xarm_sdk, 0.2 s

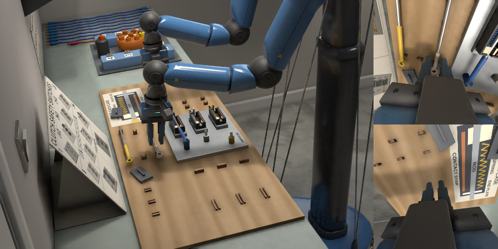R 478 -239 94, 0 0 -100, 100 -4 0, 14. L 563 110 60, 12 0 -99, -99 0 -12, 22. Base. Camera 754 1454 890, -19 -84 -50, -96 26 -8
right.set_servo_cartesian([477.6, -239.2, 93.9, 180.0, -0.1, 87.7])
right.set_gripper_position(125)
left.set_servo_cartesian([562.7, 109.9, 60.4, -173.1, 0.2, -89.8])
left.set_gripper_position(201)
base.move(0.0, 0.0, 0.0)

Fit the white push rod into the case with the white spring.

right.set_servo_cartesian([477.8, -239.1, 93.9, 180.0, -0.1, 87.7])
left.set_servo_cartesian([562.8, 109.9, 60.3, -173.1, 0.2, -89.8])
base.move(0.2, 0.1, 0.0)
